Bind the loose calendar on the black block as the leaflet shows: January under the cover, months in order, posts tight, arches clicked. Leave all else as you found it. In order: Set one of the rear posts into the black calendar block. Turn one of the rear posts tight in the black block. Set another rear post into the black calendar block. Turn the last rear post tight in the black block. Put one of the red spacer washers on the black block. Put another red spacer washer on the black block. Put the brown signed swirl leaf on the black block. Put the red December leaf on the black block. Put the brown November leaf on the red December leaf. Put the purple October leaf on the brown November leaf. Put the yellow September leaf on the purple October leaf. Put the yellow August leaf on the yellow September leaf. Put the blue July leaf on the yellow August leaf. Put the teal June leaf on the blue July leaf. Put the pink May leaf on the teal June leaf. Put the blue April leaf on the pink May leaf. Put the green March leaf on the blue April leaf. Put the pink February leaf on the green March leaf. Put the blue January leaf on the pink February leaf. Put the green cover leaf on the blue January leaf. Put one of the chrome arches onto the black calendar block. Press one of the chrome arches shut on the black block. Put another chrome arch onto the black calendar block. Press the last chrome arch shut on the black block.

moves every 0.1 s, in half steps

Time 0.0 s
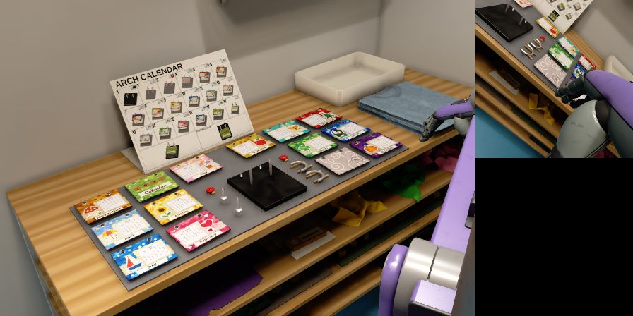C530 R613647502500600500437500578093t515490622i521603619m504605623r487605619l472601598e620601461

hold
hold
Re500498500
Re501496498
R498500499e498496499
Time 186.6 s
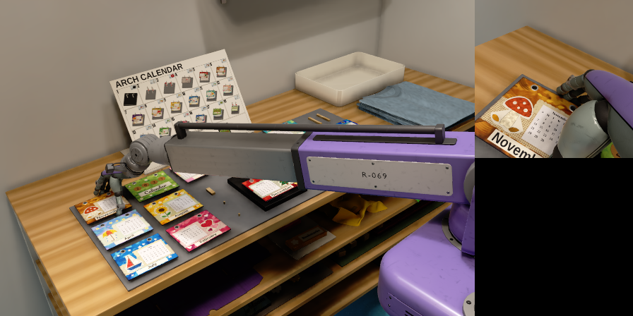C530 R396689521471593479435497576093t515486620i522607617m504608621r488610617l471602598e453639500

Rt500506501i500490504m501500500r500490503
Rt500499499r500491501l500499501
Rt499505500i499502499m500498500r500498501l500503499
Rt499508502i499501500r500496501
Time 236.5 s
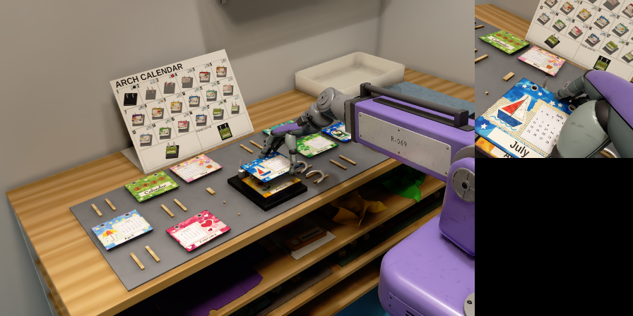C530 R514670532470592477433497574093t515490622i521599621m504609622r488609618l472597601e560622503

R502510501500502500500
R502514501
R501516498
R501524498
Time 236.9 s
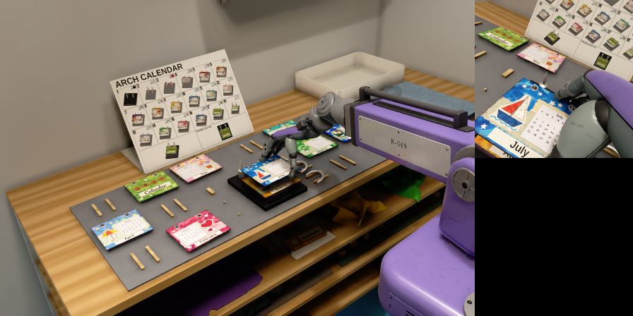C530 R514674532470592477434497575093t515490622i521599621m504609622r488609618l472597601e560624503

R500532500
R502532501
R502526501
R503514499
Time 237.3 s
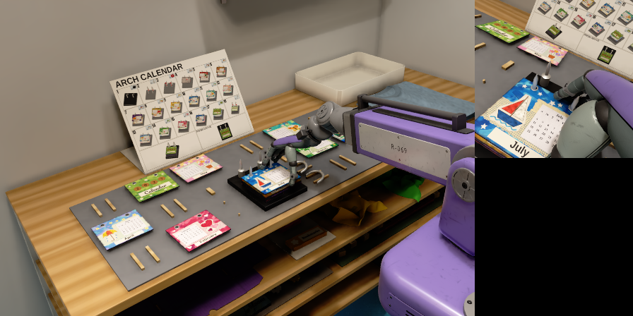C530 R514680532470592477433497575093t515490622i521599621m504609622r488609618l472597601e560630503

hold
hold
hold
Rt499503501m501496501
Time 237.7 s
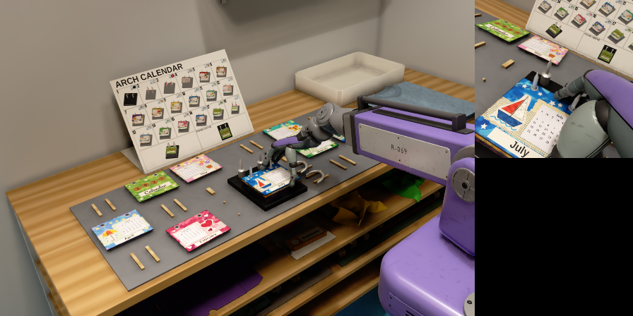C530 R514680532470592477433497575093t515490622i521599621m504609622r488609618l472597601e560630503

Rt500501500m500501500r500499500
Rt500500499i500501500r500501500
Rt500500499m500501499r500502499l500501500
Rt500499499i500502499l500501499
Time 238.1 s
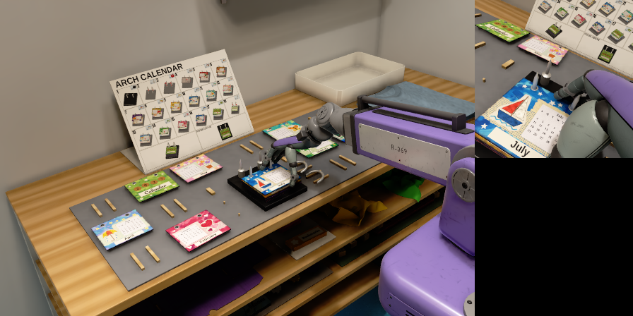C530 R514680532470592477433497575093t515489621i521599620m504611621r488611617l472598600e560630503

Rt500498500m500501499r500501499l500502499
Rt500495498i500505499m500504497r500505497l500505497
Ri500508496m500503498r500504497l500506496
Ri500508496m500500499r500501499
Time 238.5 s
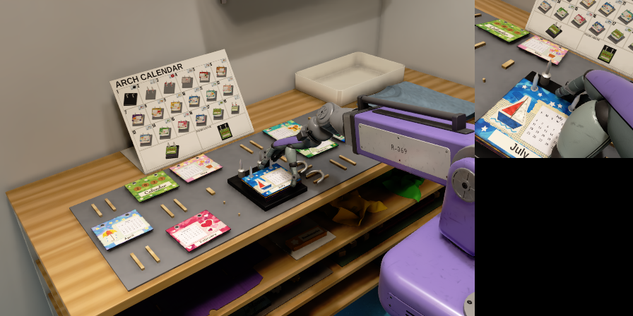C530 R514680532470592477433497575093t515484619i521606618m504614619r488615614l472603597e560630503

Ri500505497r500498501l500504497
Rm500498500r500497502l500503498
R500498500t500501500
R500492500
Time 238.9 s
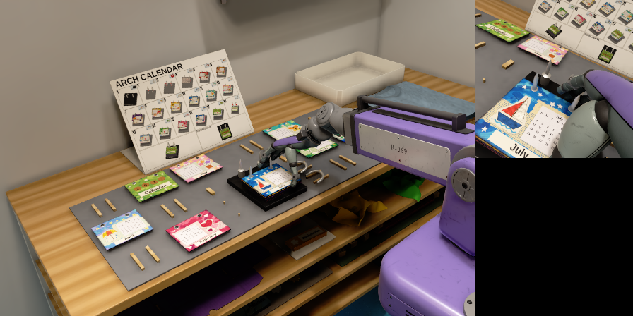C530 R513680532470592477434497575093t515484619i521609616m504612619r488612616l472607595e560630503

R502482501
R503464499
R503444499
R503440515
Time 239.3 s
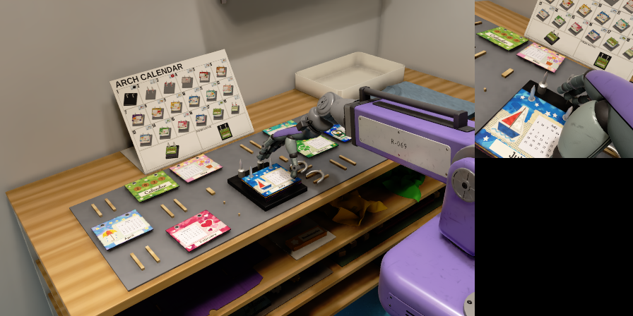C530 R514671532470593477434497575093t515484619i521609616m504612619r488611616l472607595e560624503

R510454546
R516476575500502500500
R520496593
R522508601502504501500
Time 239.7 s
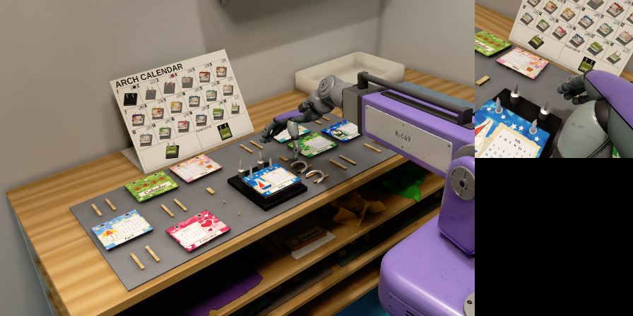C530 R517668548470593477434497575093t515484619i521609616m504612619r488611616l472607595e561620515

R523514604
R522516603
R522516603501502498500
R522516601501504498500
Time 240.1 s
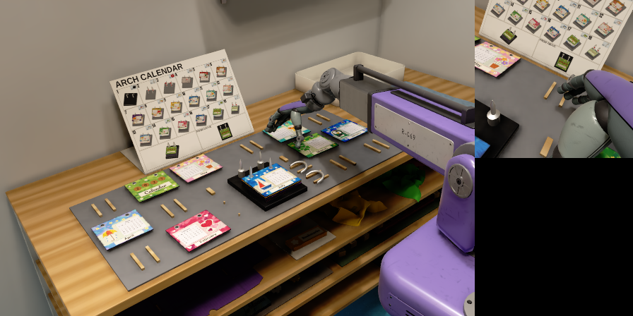C530 R521671570470593478435497576093t515484619i521609616m504612619r488611616l472607595e564623536

R522518601503504499500
R522518601503504499500
R521518600503504499500
R522518601
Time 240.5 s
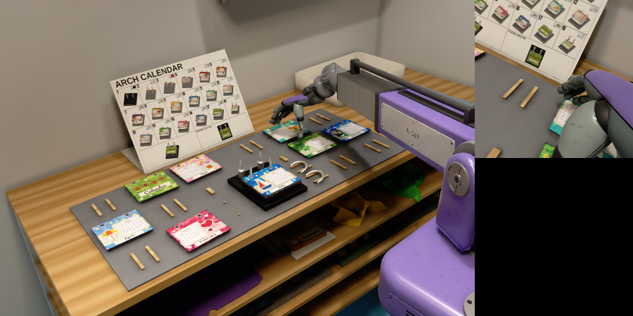C530 R526676592470593479437497578093t515484619i521609616m504612619r488611616l472607595e566627556

R522518601502504501500
R521516596
R519512586501504498500
R514510570
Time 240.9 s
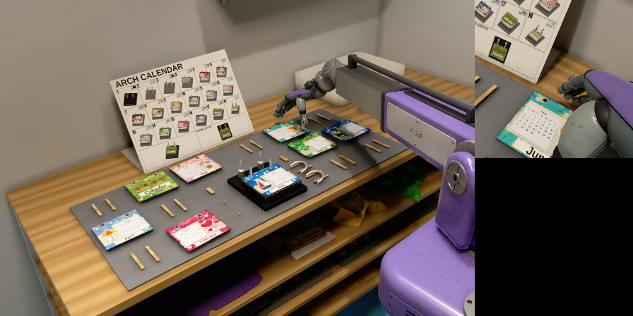C530 R530679612470593480439497579093t515484619i521609616m504612619r488611616l472607595e569631576

R510504546
R508502524
hold
hold
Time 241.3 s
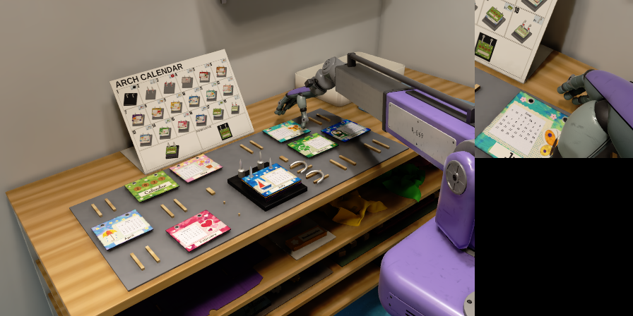C530 R531680617470593480439497579093t515484619i521609616m504612619r488611616l472607595e570632582

R501496498
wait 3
R499498497
R498498495
hold
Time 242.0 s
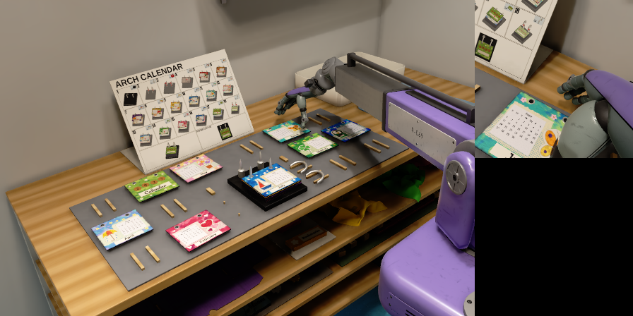C530 R530680617470593480439497579093t515484619i521609616m504612619r488611616l472607595e570632582

R501496498
hold
hold
R501506498
R503516499502500501500
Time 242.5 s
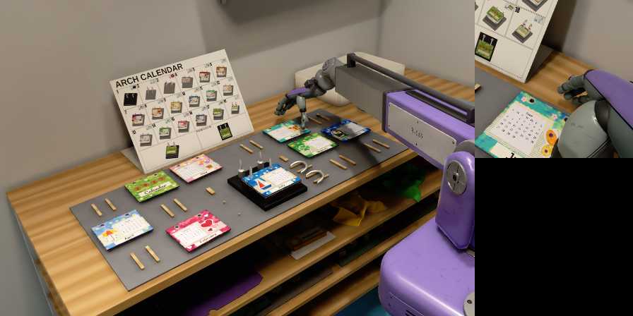C530 R530681616470593480439497579093t515484619i521609616m504612619r488611616l472607595e570632582

R504530500
R504536500
R503534499
R501522498
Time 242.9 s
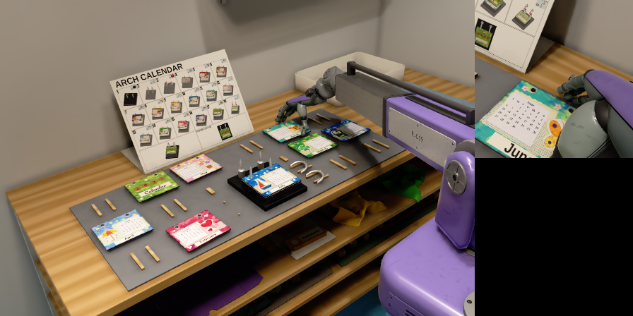C530 R531688617469593481439496579093t515484619i521609616m504612619r488611616l472607595e570638582

R501510498
hold
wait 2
Rt500503502i500496502m500497502r500496502l500497502
Rt500506504i500493504m500493504r500492503l500494504
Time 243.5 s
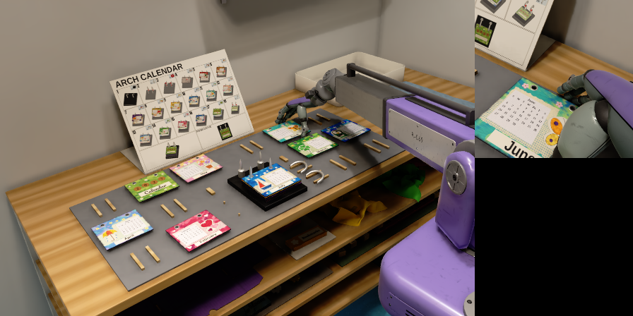C530 R531689617469593481439496579093t515485619i521609616m504611619r488611617l472606595e570640582

Rt500509503i500491504m500491503r500490503l500492505
Rt500506501i500490504m500489502l500492505
Rt500502500i501500500m500499500r500497501l500497502
Rt499508501i500502499m501499500r500497501
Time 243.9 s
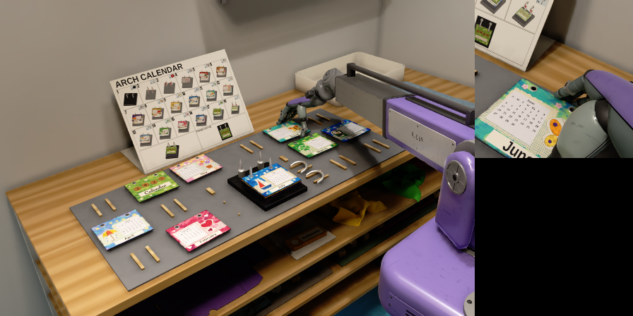C530 R531689617469593481439496579093t516486620i521601620m504605622r488605619l472598601e570640582

Rt498510502i500502499r500497501
R501498498
Rt497506501i500498500m500495501r500495502
Rt496505501i500498501r501502499
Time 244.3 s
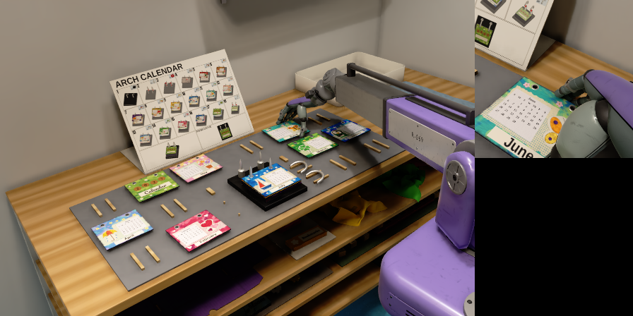C530 R531689617469593481439496579093t517489621i521602619m504609621r487607618l472598600e570639582

hold
Rr501500500
Ri500501500m501494502
R501496498t496505500i499500500m501493502r499501500
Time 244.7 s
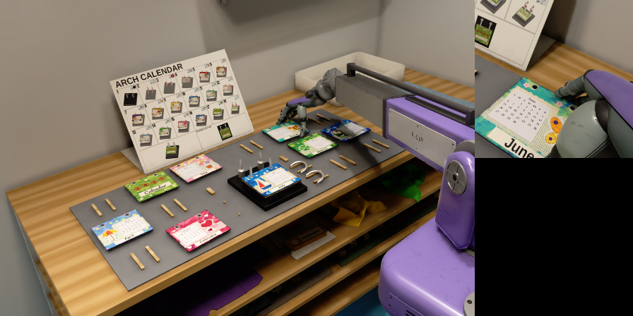C530 R531689617469593481439496579093t516489622i521602619m504609621r488609617l472598600e570639582

R501486498
R500474496m501493501r500499500
R496456473t499504500i500499500m501494501r500498501
R491444448
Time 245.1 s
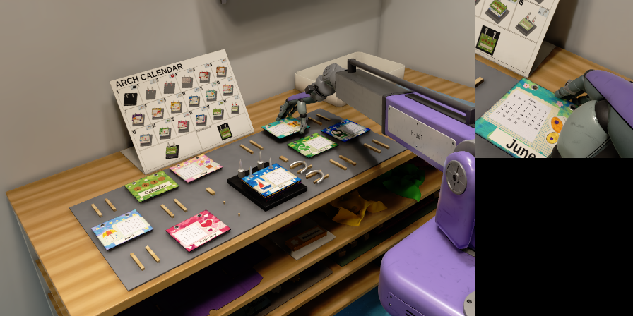C530 R530683613469593481439496579093t514490621i521602619m504610621r488610617l472598600e570635580

R486446421500498500500
R481454405499496502500m501492502
R478460397
R478464394499496502500
